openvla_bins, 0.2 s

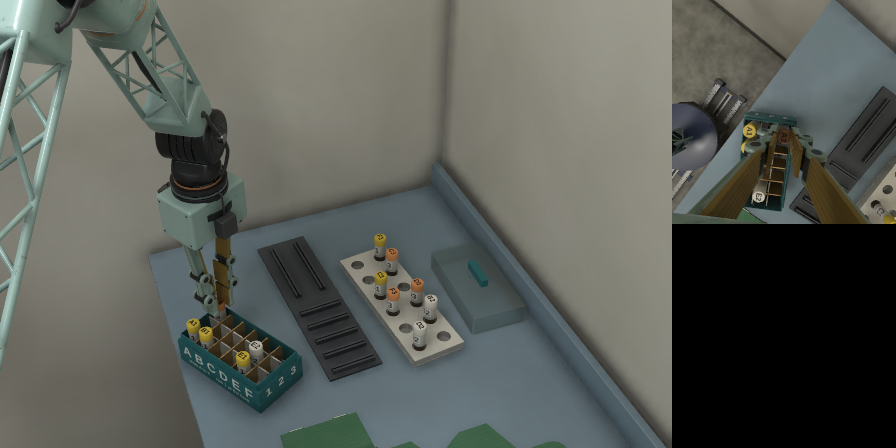R -207 128 1535, 3 78 63, 65 -49 58, 22. Base. Camera 1165, -3 -78 -63

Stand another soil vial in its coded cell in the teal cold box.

128 132 131 128 128 128 27 128 128 128
